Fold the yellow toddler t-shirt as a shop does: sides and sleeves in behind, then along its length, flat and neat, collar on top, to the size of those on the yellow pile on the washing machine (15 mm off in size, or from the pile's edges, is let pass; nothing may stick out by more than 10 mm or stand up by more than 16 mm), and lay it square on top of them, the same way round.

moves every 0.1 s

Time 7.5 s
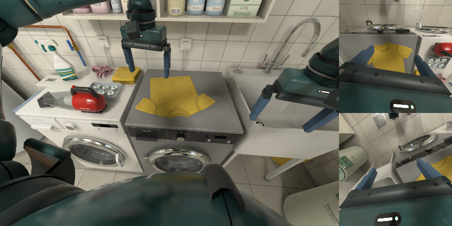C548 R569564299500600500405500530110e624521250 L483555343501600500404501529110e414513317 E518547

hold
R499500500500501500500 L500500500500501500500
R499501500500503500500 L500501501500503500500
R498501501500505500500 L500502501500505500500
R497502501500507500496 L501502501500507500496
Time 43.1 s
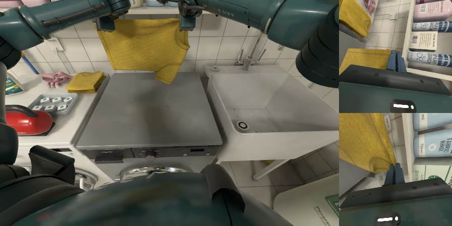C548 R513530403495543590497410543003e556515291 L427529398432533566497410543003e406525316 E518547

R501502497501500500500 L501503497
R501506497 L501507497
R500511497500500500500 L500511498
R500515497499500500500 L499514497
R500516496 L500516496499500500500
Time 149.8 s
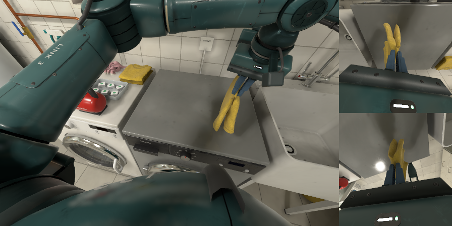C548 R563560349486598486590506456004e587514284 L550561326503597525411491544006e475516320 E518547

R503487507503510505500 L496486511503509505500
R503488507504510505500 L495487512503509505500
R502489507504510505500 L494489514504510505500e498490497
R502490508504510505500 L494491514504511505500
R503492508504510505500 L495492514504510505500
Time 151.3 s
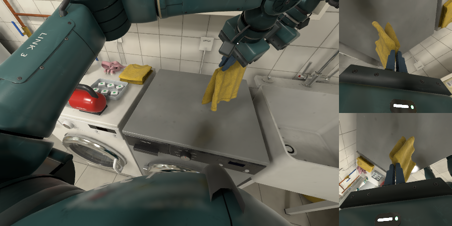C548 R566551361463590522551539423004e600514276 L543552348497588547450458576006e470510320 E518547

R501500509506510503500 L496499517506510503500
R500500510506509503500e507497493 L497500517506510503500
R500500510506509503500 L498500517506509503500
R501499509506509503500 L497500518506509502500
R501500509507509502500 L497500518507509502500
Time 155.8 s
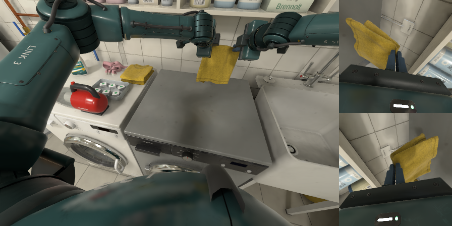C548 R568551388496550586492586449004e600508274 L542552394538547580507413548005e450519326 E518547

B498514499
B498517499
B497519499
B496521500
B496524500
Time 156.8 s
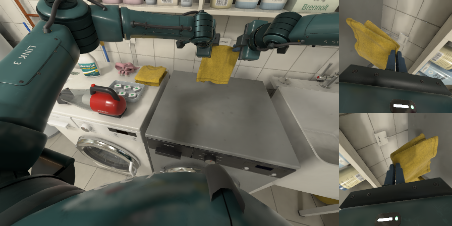C548 R568551388496550586492586449004e601508274 L542552394538547580507413548005e452519326 E518547

B495535499
B494537499
B494538499
B494539499
B494539499
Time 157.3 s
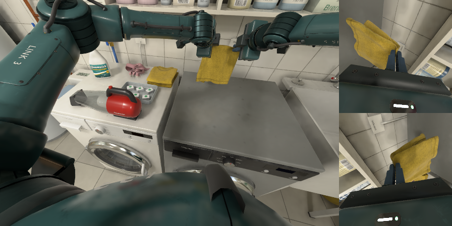C548 R568551388496550586492586449004e602508273 L542552394538547580507413549005e452519326 E518547

B493540499
B493541499
B494541499
B494540499
B494541499
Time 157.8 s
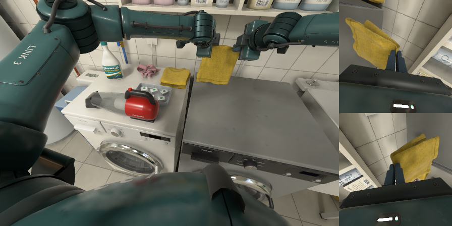C548 R568551388496550586492586449004e602508273 L542552394538547579507413549005e452519326 E518547

B493540499
B494540499
B494539499
B494539499
B494537499
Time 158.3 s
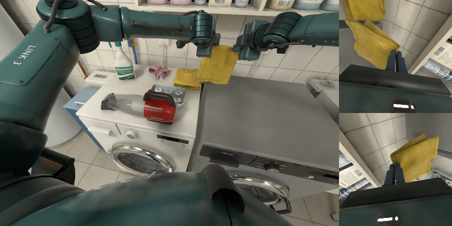C548 R568551388496550586492586449004e600508274 L542552394538547579507413549005e450519326 E518547

B494536499
B495534499
B495533499
B495532499
B495530499
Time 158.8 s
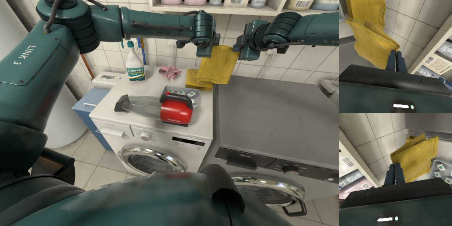C548 R568551388496550586492586449004e600508274 L542552394538547579507413549005e450519326 E518547

B495528499
B496526499
B497523500
B497521500
B497518500
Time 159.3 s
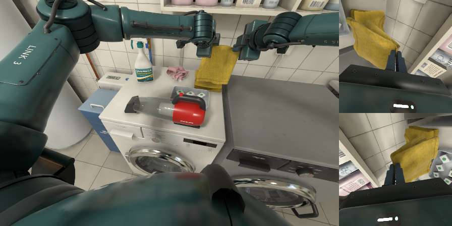C548 R568551388496550586492586449004e600508274 L542552394538547579507413549005e450519326 E518547

B497516499
B498513499
B498511499
B499508500
B499505500
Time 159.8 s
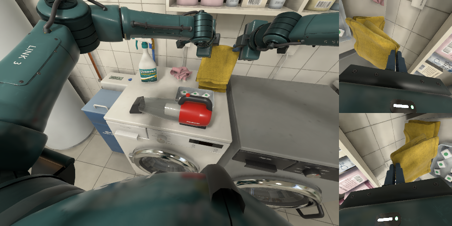C548 R568551388496550586492586449004e600508274 L542552394538547580507413548005e450519326 E518547

hold
hold
hold
hold
hold
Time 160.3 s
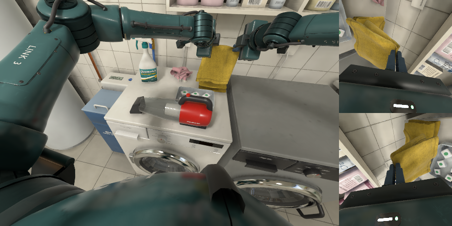C548 R568551388496550586492586449004e600508274 L542552394538547580507413549005e450519326 E518547

hold
hold
hold
hold
hold
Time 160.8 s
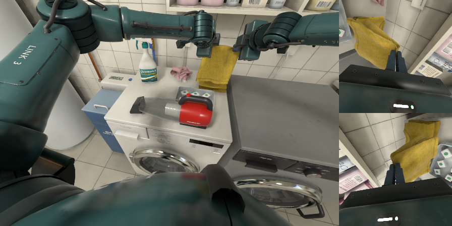C548 R568551388496550586492586449004e600508274 L542552394538547580507413549005e450519326 E518547

hold
hold
hold
hold
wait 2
B503500500
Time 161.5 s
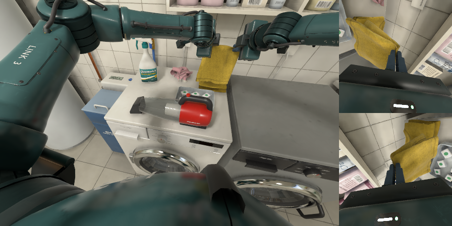C548 R568551388496550586492586449004e600508274 L542552394538547580507413548005e450519326 E518547

B513502500
B527504500
B535505500
B533504500
B519502500
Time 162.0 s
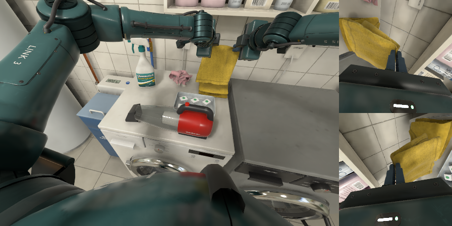C548 R568552387496551586492586449004e599508272 L542552394538548579507413549005e450519324 E518547

hold
hold
B494499500
B489499500
hold
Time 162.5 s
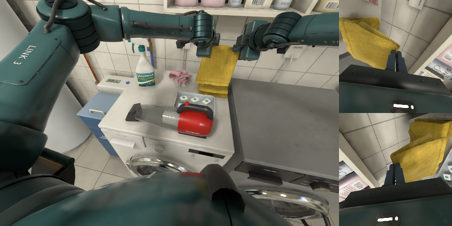C548 R568552388496551586492586449004e600508274 L542552394538547579507413549005e450519327 E518547

hold
hold
hold
hold
hold
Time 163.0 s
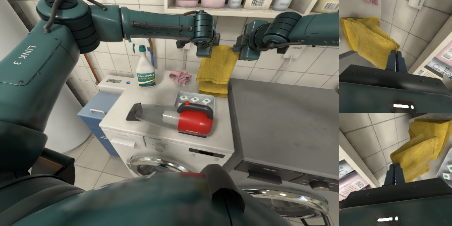C548 R568551388496550586492586450004e600509274 L542552394538547580507413548005e450519327 E518547

hold
hold
R500500500
hold
hold
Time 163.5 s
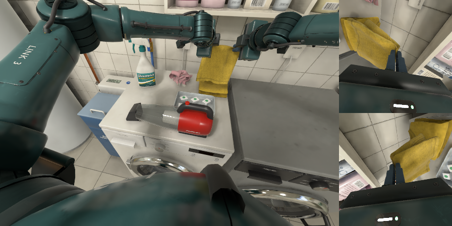C548 R568551388496550586492586449004e600508274 L542552394538547580507413548005e450519326 E518547

hold
hold
hold
hold
hold
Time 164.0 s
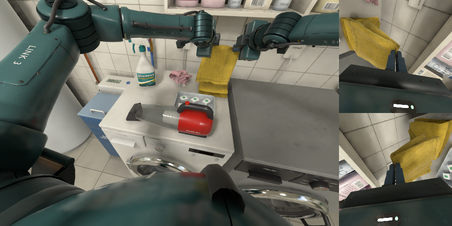C548 R568551388496550586492586449004e600509274 L542552394538547580507413549005e450519326 E518547

B497500500
B495499500
B494499500
hold
B502501500
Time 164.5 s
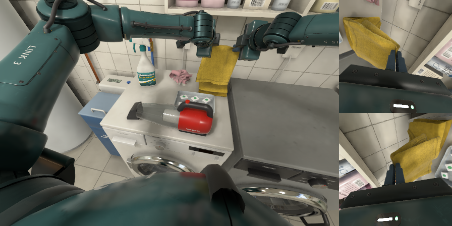C548 R568551388496550586492586450004e600509274 L542552394538547580507413548005e450519327 E518547

hold
hold
hold
hold
hold
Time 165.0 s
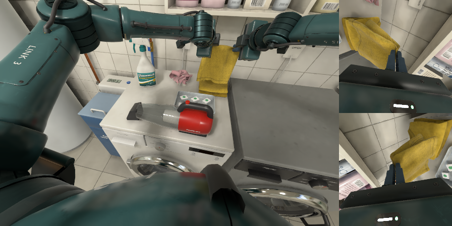C548 R568551388496550586492586450004e600509274 L542552394538547580507413548005e450519327 E518547

hold
hold
hold
hold
hold
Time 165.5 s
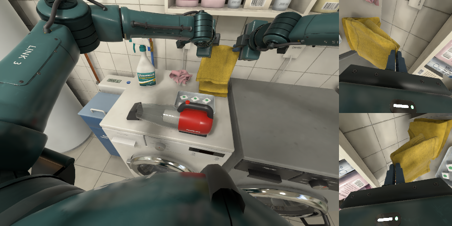C548 R568551388496550586492586449004e600508274 L542552394538547580507413549005e450519326 E518547

hold
hold
hold
hold
hold
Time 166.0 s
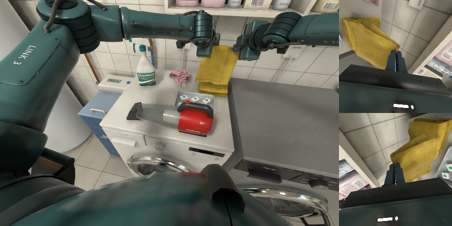C548 R568551388496550586492586449004e600508274 L542552394538547580507413549005e450519326 E518547

hold
hold
hold
hold
hold
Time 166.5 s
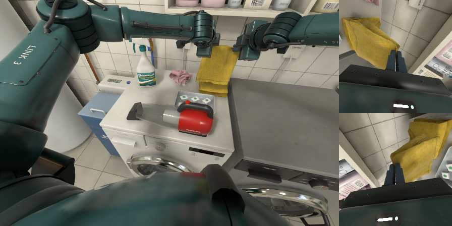C548 R568551388496550586492586449004e600508274 L542552394538547580507413549005e450519326 E518547

hold
hold
hold
hold
hold
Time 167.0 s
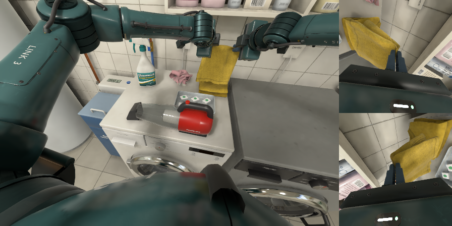C548 R568551388496550586492586449004e600508274 L542552394538547580507413549005e450519326 E518547

R500500502501500500500 L501500502501500500500
R501501504502500500500e502508503 L501500504502500500500
R502501507503500499500e503512504 L502501507503500499500
R504501510504500499500e503515505 L503501510504500499500
R504501513505500499500e502517506 L505501512505500499500
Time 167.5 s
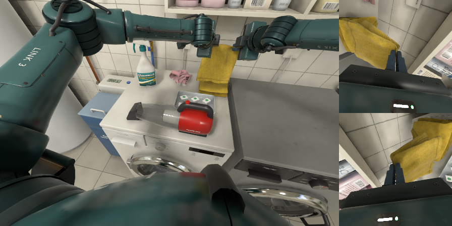C548 R569552391497547588493588453004e600513275 L542552397538544581506411545005e451520327 E518547

R504502514506500499500e502521507 L505501514506500499500
R505502515507499499500e502522507 L505502516507500499500
R505502516507499499500e500523508 L505502516507500498500
R505501516506500498500e499524507 L506501515506500498500
R504501515506500498500e498525507 L505501515506500498500
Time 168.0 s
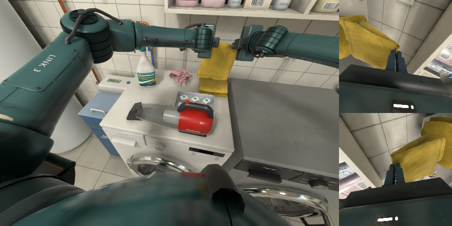C548 R572553399497537593496593463004e601524279 L546553405539533586504406534005e456525327 E518547

R505501515507500499500e497524507 L505501515507500499500
R505502515507500499500e495524508 L505502515507500499500
R505501516507500499500e493524508 L506501515506500498500
R505501516507500499500e491522508 L505501515506500498500
R505501516507500498500e490521508 L505501516507500499500
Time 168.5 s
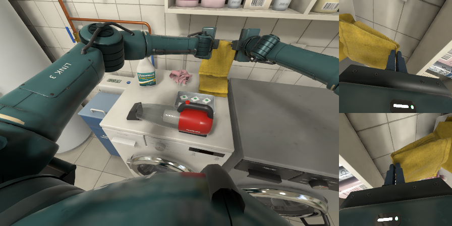C548 R575553408498525597498597475004e597536283 L548554414540522589501403523005e462530327 E518547

R505501515506500498500 L505502515507500499500
R505502515506500499500e486520507 L505501515507500498500
R504501515507500499500e483523509 L505501516507500498500
R505502516507500499500e480519508 L506501516506500498500
R505501515506500499500e478512509 L505501515506500498500
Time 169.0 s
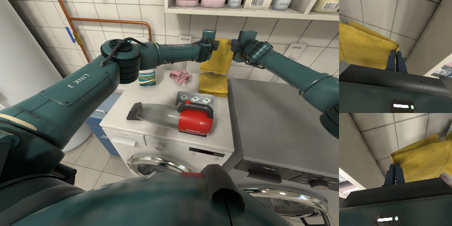C548 R577554415498515599500599485004e589546287 L551554421540511591499401512005e470538325 E518547

R504501513505500499500e477508509 L504501512506499499500
R504501511505500499500 L504501510505499499500
R503501508504500499500 L503501507503500499500
R502500505503500499500 L502501506502500499500
R501499503
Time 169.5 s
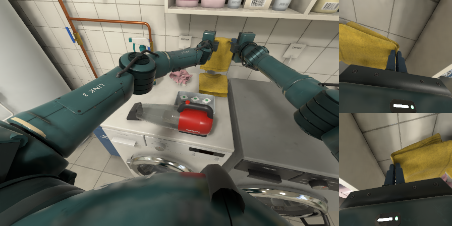C548 R579555421498507600502600493004e579548291 L553555427540503592497400505005e480543322 E518547

L500499500501500500500
L499499500
hold
hold
hold
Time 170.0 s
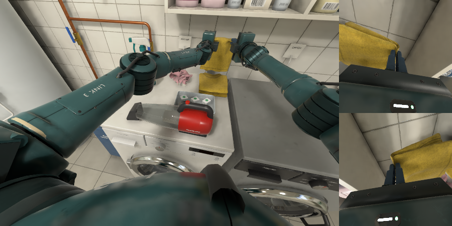C548 R579555421498507600502600493004e578547291 L552555427540503592497400505005e480544322 E518547

hold
hold
hold
hold
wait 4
R500501500 L500502500
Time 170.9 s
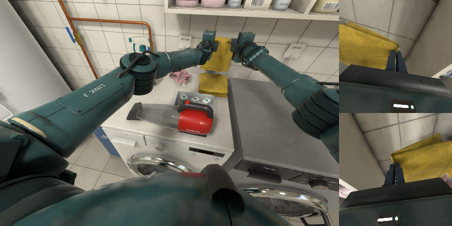C548 R579555421498507600502600493004e578547291 L552555427540503592497400505005e480544322 E518547

R500503500499500500500 L501504500
R499505500 L501506500499500500500
R499506500 L500507500
R500509500 L500508499
R500510500 L500510499500500501500
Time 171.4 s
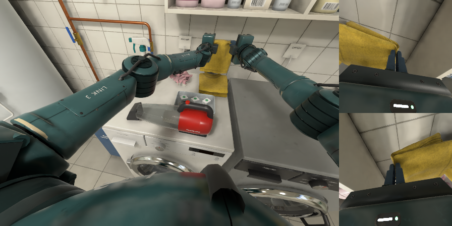C548 R579557421498508600502600492004e577549291 L553558427540504592497400506005e481546321 E518547

R500511499499500500500 L500511499499500501500
R499512499 L500512499
R500512498499500500500 L500512498499500500500
R499513498498500501500 L500512498499500500500
R500511498498500501500 L499511498498500500500
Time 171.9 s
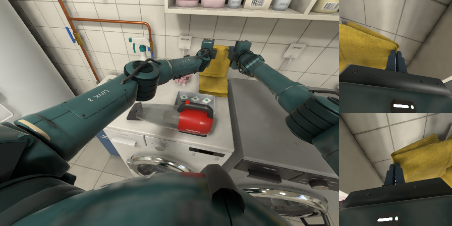C548 R579564420498510599501599490004e577552291 L552564426540506592498400507005e481548320 E518547

R499511497498500500500 L499511497
R498512495498500500500 L498510495498500501500
R499510493498500501500e511518493 L498509494498500501500
R499508492498500501500 L498508493498500501500
R499507492498500501500 L498508491498500501500
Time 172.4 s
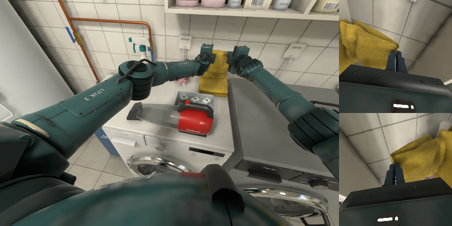C548 R578569417498514599500599486004e581558288 L552570423540510591499401511005e477549323 E518547

R498508492498500500500 L498508491497500500500
R498508492497500500500 L498508492497500500500
R498508492497500501500 L499507492497500501500
R498506492497500501500 L498507492497500501500
R498507491497500501500 L498506491497500501500e491494503
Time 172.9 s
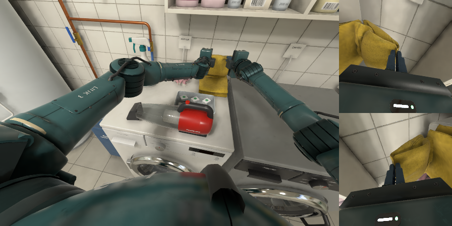C548 R577573413498519598500598481004e586564284 L551574419539515591500401517005e471548325 E518547

R498506491 L498507491
R498507491498500500500 L498506492497500501500
R499507492497500501500 L498508492497500501500
R498506492497500501500 L498506492497500500500
R498507492496500501500 L499507492497500500500
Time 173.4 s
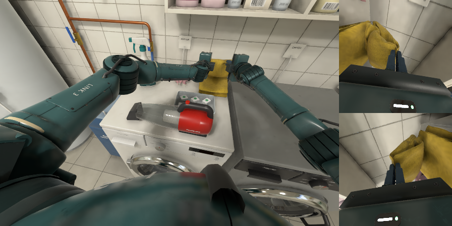C548 R576577408498524597498597476004e590567281 L550577414539520590501402521005e467547326 E518547

R498507492496500501500 L498506493497500501500
R498506493497499501500 L498507493496500501500
R499506493497500500490 L498506493496500501500
R499506493497500500500 L499506493497500501500
R498506494497500501500 L499505494497500501500
